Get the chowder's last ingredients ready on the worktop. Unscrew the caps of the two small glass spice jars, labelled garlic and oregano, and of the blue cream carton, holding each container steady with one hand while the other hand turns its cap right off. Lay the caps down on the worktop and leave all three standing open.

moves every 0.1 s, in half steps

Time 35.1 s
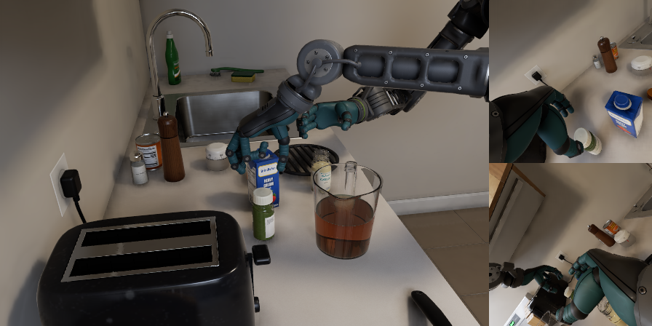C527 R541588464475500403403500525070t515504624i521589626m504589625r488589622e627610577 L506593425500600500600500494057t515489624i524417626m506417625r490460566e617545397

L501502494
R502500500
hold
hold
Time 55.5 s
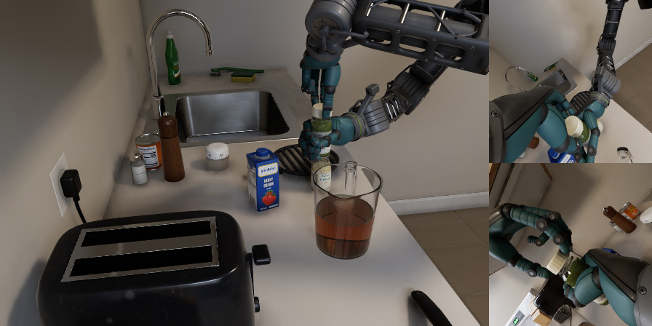C527 R533587438476500403403500524000t516542621i522549624m505547622r488545620e618603553 L537574449500600501505501400043t515483625i524424626m507424625r490460566e618540395

Lt500496500i500506500m500505500
Rr500502501 L500500500500498500500t500496500i500506500m500505500
L500500500498476500500t500496500i500506500m500501500e516492480
L500500498498440500500t500495500i500501500m500499500
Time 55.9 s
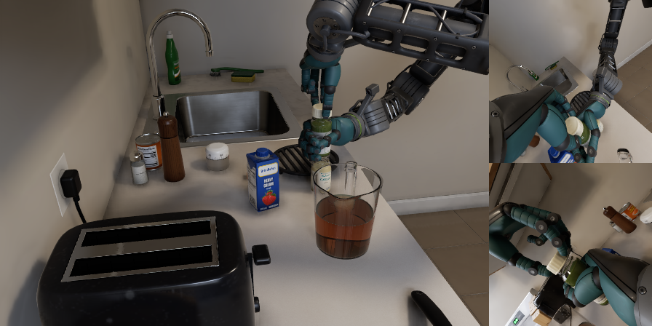C527 R533587439476500403403500524000t516542621i522549624m505547622r488546621e618603553 L537574449500600500512500401035t515479625i524431626m507428626r490460566e619540394

Rr501497498 L501498496500412500500t501496499i500502499m500503499
L500498498502404500500t502492498i499505498m499507498r500499498e552480446
L500498502502404500500t502488497i499509498m499510497r500500497
L500498502500406500500t502487497r500500497
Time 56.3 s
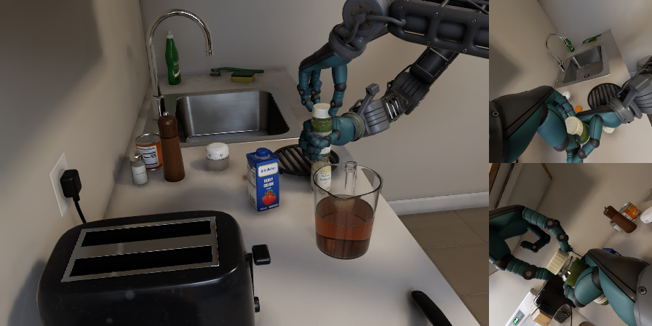C527 R533587438476500403403500524000t516542621i522549624m505547622r488544619e618602553 L537574449500600500568500427032t515477624i524431625m506429625r490459564e628536384

L502498500500406498500t502487497i499509498r500500497
L500498500502406498500r500500497e504464503
L500498500502406500500r500500497
L500498500500404500500r500499497
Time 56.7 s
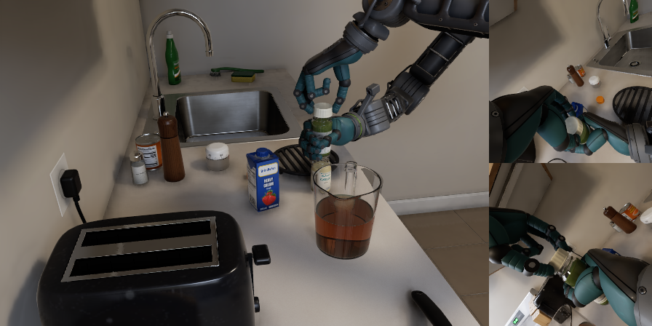C527 R533587438476500403403499524000t516542621i522549624m505547622r488544619e618603553 L537574449500600500599500483031t515477624i525431625m506429625r490460560e630529384

L500498500500402498500
L500498500500400498500r500499497e453472557
L500496500500398498500
L500496502498398498500
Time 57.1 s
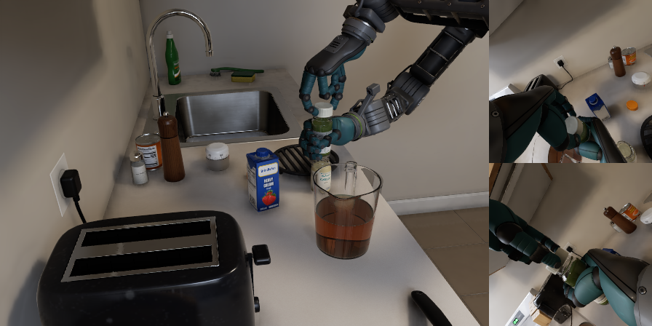C527 R533587438476500403403499524000t516542621i522549624m505547622r488544619e618603553 L537573449500600501586500550031t515477624i525431625m506429625r490458557e622525393

Rt505520492i497479488r500499500 L500498502498398498500r500499499e447488582
L500498502500398498500e452486585
L502498502500406498500e462472585
L502498500498440500500
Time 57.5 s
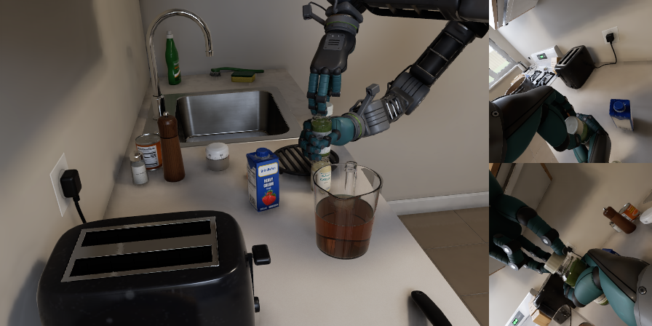C527 R533587439476500403403499524000t516541622i521549623m505547622r488544620e618603553 L537573449500600501533499594031t516477624i525431625m506430625r490457556e612521410

L500498500498476500500
hold
L500500500500500500500
hold
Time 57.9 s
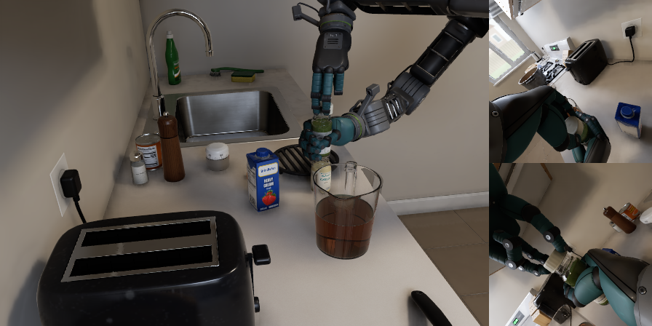C527 R533587439476500403403499524000t516541622i521549623m505547622r488544620e618603553 L537572449500600500523500597031t516477624i525432625m506430625r490457556e611520413

L500496500e504490501
L503474492e510472500
L505452483500502500500e516466491
L508462465500514500500
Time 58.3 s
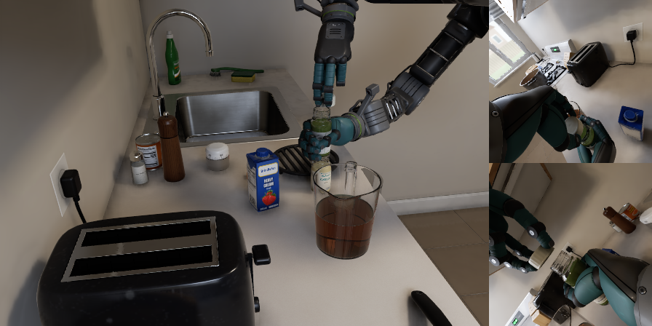C527 R533587439476500403403499524000t516541622i521549623m505547622r488544620e618603553 L538566447500600500524500597032t516478624i525432625m506430625r490457556e613516412

L511488451500528500500
L516510436500536500500
L517516426500538500500
L518518420500538500500t500486497i498508498m501507498e562510414
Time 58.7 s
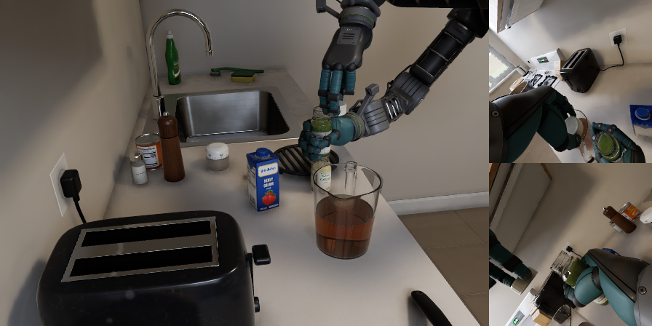C527 R533587439476500403403500524000t516541622i521549623m505546622r488544620e618603553 L541568433500600500548500588032t516478624i525432625m506430625r490457556e621516398

L518518420500538500500e567510419
L518518422500538500500
L518518422500538500500
L518518420500538502500
